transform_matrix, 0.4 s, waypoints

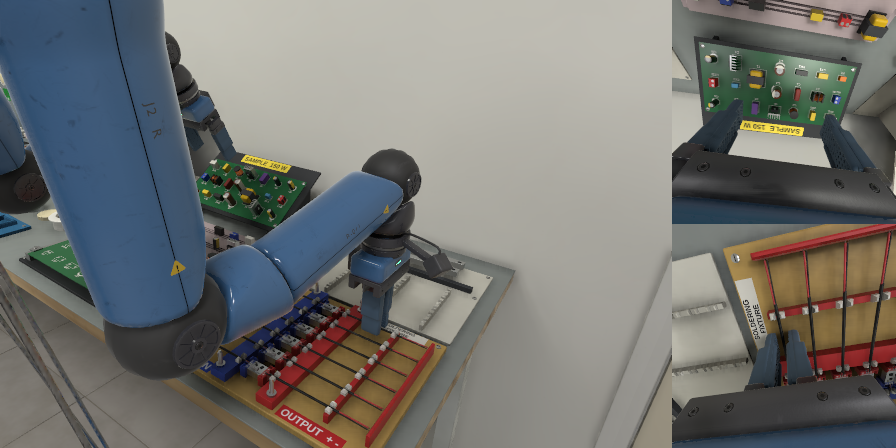R 427 -257 834, 0 0 -100, -100 -4 0, 13. L 551 239 985, 50 3 -87, -1 100 3, 94. Base. Camera -60 -505 1223, 76 51 -40, 58 -82 5
right matrix: 0.036 -0.999 0.001 0.427 -0.999 -0.036 0.002 -0.257 -0.002 -0.001 -1.000 0.834; gripper: 0.013
left matrix: -0.866 -0.010 0.500 0.551 0.005 1.000 0.028 0.239 -0.500 0.026 -0.866 0.985; gripper: 0.094
base: 0.000 0.000 0.000

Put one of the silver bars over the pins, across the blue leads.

right matrix: 0.036 -0.999 0.003 0.462 -0.999 -0.036 0.002 -0.251 -0.002 -0.003 -1.000 0.863; gripper: 0.026
left matrix: -0.866 -0.010 0.499 0.551 0.004 1.000 0.028 0.239 -0.500 0.026 -0.866 0.986
